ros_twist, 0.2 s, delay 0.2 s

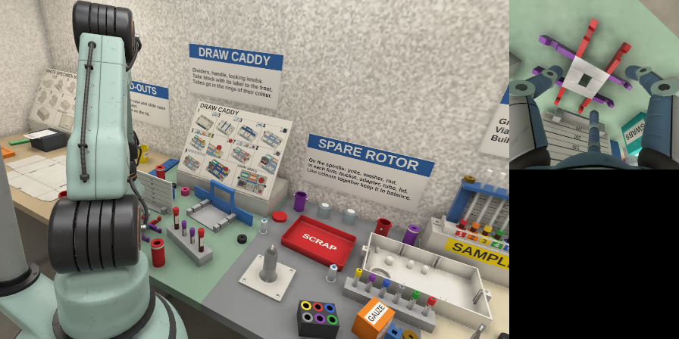R 278 294 885, 0 0 -100, 0 100 0, 102, tips 0 -59 147, 51 29 147, -51 29 147. Base. Camera -235 -369 1474, 81 38 -44, 46 -89 8

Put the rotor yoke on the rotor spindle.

twist: {linear: {x: -0.004, y: 0.000, z: -0.036}, angular: {x: 0.00, y: 0.00, z: 0.00}}
gripper: {position: 0.102}
thumb: {thumb_x: 0.000, thumb_y: 0.000, thumb_z: 0.000}
index: {index_x: 0.000, index_y: 0.000, index_z: 0.000}
middle: {middle_x: 0.000, middle_y: 0.000, middle_z: 0.000}
cmd_vel: {linear: {x: 0.000, y: 0.000}, angular: {z: 0.00}}
